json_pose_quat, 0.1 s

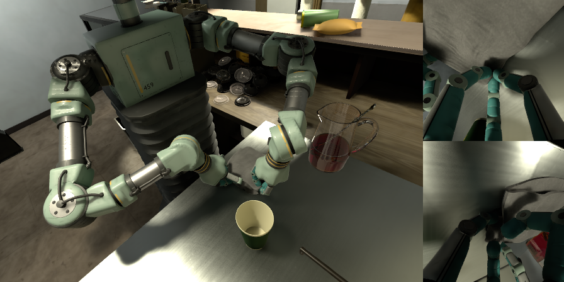R 401 22 926, 9 48 -87, 15 86 49, 10, tips 0 0 147, 17 10 109, -17 10 108. L 496 79 937, -25 -6 -97, 24 96 -13, 4, tips 0 8 148, 11 -6 148, -8 -4 148. Camera 769 -218 1519, -65 35 -68, 59 79 -15
{"right": {"position": [0.401, 0.022, 0.926], "rotation": [0.023, 0.084, 0.964, 0.253], "gripper": 0.010, "thumb": [0.000, 0.000, 0.147], "index": [0.017, 0.010, 0.109], "middle": [-0.017, 0.010, 0.108]}, "left": {"position": [0.496, 0.079, 0.937], "rotation": [0.119, -0.128, -0.983, 0.049], "gripper": 0.004, "thumb": [0.000, 0.008, 0.148], "index": [0.011, -0.006, 0.148], "middle": [-0.008, -0.004, 0.148]}}

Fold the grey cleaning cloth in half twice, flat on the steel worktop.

{"right": {"position": [0.400, 0.021, 0.921], "rotation": [0.021, 0.085, 0.964, 0.249], "gripper": 0.018, "thumb": [0.000, -0.013, 0.152]}, "left": {"position": [0.495, 0.078, 0.937], "gripper": 0.000, "thumb": [0.000, -0.005, 0.141], "index": [-0.007, 0.004, 0.138], "middle": [0.008, 0.004, 0.138]}}
